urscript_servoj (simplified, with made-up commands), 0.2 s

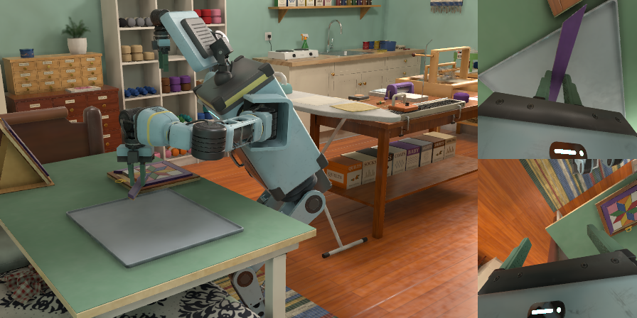R joints 52 128 17 108 140 -109 26, 293 -403 1196, 0 0 -100, 0 100 0, 110. L joints 125 50 -87 109 93 -95 130, 496 238 903, 1 0 -100, -94 33 -1, 23. Torso joints 339. Base. Camera 646 1889 1455, -28 -92 -28, -96 29 -1
right: servoj([0.9000, 2.2333, 0.2947, 1.8853, 2.4349, -1.9106, 0.4543])
right: rq_move(0)
left: servoj([2.1743, 0.8650, -1.5120, 1.9003, 1.6253, -1.6506, 2.2706])
left: rq_move(201)
set_torso([0.339])
set_base([0.000, 0.000, 0.0000])

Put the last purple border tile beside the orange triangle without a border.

right: servoj([0.9012, 2.2344, 0.2963, 1.8820, 2.4366, -1.9136, 0.4531])
left: servoj([2.1693, 0.7871, -1.5004, 1.8811, 1.6296, -1.6612, 2.0160])
left: rq_move(206)
set_torso([0.338])
set_base([0.000, 0.000, 0.0001])
